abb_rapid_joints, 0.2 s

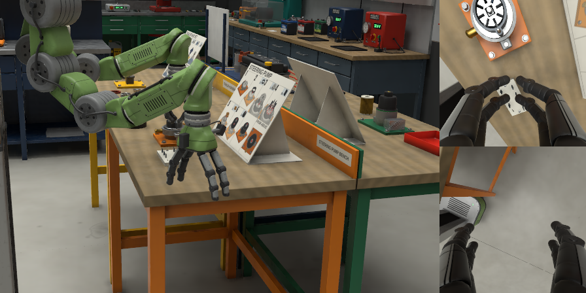R joints 46 -1 48 71 109 161 122, 384 -507 106, 1 0 -100, 52 -86 1, 126, tips 18 -74 147, 18 74 147, -18 74 147, -18 -74 147. L joints -12 -16 72 58 118 149 -77, 481 115 117, 1 0 -100, 89 -45 0, 9, tips 18 12 147, 18 -13 147, -18 -12 146, -18 12 146. Torso joints 798. Base. Camera 35 -1794 589, 29 92 -28, 96 -29 2
T_ROB_R: MoveAbsJ [45.8,-1.2,47.9,71.2,108.8,161.2,121.7], vmax, fine, tool0;
T_ROB_R: g_MoveTo 126.1;
T_ROB_R: Set_thumb [18.4,-73.8,146.7];
T_ROB_R: Set_index [18.4,73.6,146.7];
T_ROB_R: Set_middle [-18.4,73.6,146.7];
T_ROB_R: Set_ring [-18.4,-73.6,146.7];
T_ROB_L: MoveAbsJ [-11.6,-16.5,72.4,57.8,118.5,149.4,-76.8], vmax, fine, tool0;
T_ROB_L: g_MoveTo 8.8;
T_ROB_L: Set_thumb [18.4,12.2,146.7];
T_ROB_L: Set_index [18.4,-12.6,146.8];
T_ROB_L: Set_middle [-18.4,-12.1,146.3];
T_ROB_L: Set_ring [-18.4,12.3,146.2];
Set_torso [798.3];
Set_base [0.0,0.0,0.0];

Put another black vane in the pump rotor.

T_ROB_R: MoveAbsJ [45.8,-1.2,47.7,71.3,108.9,161.1,121.8], vmax, fine, tool0;
T_ROB_L: MoveAbsJ [-19.3,-13.3,68.9,58.7,117.1,151.4,-63.1], vmax, fine, tool0;
T_ROB_L: g_MoveTo 8.6;
T_ROB_L: Set_thumb [18.4,11.7,146.9];
T_ROB_L: Set_index [18.4,-13.1,146.3];
T_ROB_L: Set_middle [-18.4,-12.3,146.2];
T_ROB_L: Set_ring [-18.4,12.7,146.2];
Set_base [0.0,0.1,0.0];
